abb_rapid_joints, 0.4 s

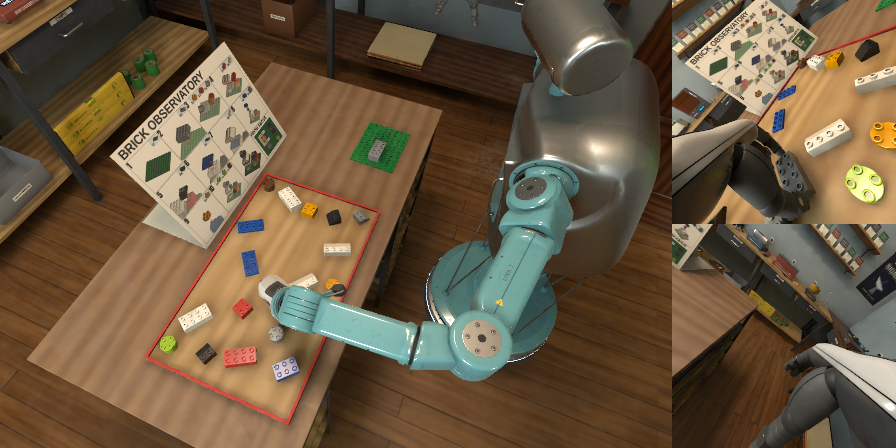R joints 126 98 -74 131 -95 91 -137, 419 -420 204, 0 0 -100, 98 -20 0, 96, tips 15 -12 123, 21 106 124, 4 106 125. L joints 68 84 -53 82 106 -55 -33, 544 524 31, 0 0 -100, -92 40 0, 38, tips 15 -10 124, 15 -83 125, 6 -43 69. Torso joints 144. Base. Camera 309 808 888, 20 -51 -83, -93 -37 1
T_ROB_R: MoveAbsJ [126.0,98.2,-74.3,131.1,-94.7,91.0,-137.5], vmax, fine, tool0;
T_ROB_R: g_MoveTo 96.0;
T_ROB_R: Set_thumb [15.0,-12.0,123.1];
T_ROB_R: Set_index [21.2,105.6,124.2];
T_ROB_R: Set_middle [4.0,106.3,125.3];
T_ROB_L: MoveAbsJ [67.9,84.0,-53.0,82.5,105.5,-55.0,-32.8], vmax, fine, tool0;
T_ROB_L: g_MoveTo 38.0;
T_ROB_L: Set_thumb [15.2,-10.2,124.3];
T_ROB_L: Set_index [14.8,-83.0,125.3];
T_ROB_L: Set_middle [6.3,-43.4,69.2];
Set_torso [144.1];
Set_base [0.0,0.0,0.0];

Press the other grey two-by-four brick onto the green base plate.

T_ROB_L: MoveAbsJ [68.5,84.1,-52.5,82.7,105.2,-56.0,-32.2], vmax, fine, tool0;
T_ROB_L: g_MoveTo 23.1;
T_ROB_L: Set_thumb [16.3,-30.0,122.3];
T_ROB_L: Set_index [16.3,-63.1,123.3];
T_ROB_L: Set_middle [6.4,-43.4,64.8];
